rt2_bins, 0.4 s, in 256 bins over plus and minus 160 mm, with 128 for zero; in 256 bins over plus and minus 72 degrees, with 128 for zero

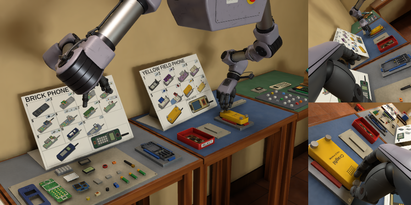R 305 -434 58, 2 0 -100, -15 99 -1, 19, tips 15 30 124, 22 63 125, 5 63 125, -11 40 66, -27 37 59. L 320 281 289, 0 -17 -99, -18 97 -17, 96, tips 15 12 123, 26 -105 124, 5 -106 125, -16 -106 122, -40 -102 103. Base. Camera -832 924 767, 73 -58 -36, -63 -78 -3

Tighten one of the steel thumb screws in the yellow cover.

0 129 127 129 128 128 211 205 128 128 128 128 128 128 128 128 128 128 128 128 128 128 128 128 128 128 128 128 128 0 128 128 128 128 128 128 128 128 128 128 128 128 128 128 128 128 128 128
